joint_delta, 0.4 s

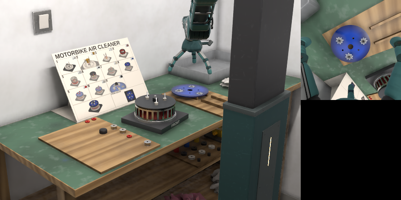R joints 48 38 52 -11 -51 -162, 450 -430 931, 0 0 -100, -48 88 0, 148, tips 0 -104 139, 90 52 140, -90 52 140. Torso joints 811. Base. Camera -730 1197 1541, 62 -70 -36, -75 -66 0

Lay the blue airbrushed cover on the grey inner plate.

R500504496500499499500t500500500i500500500m499500500 T494
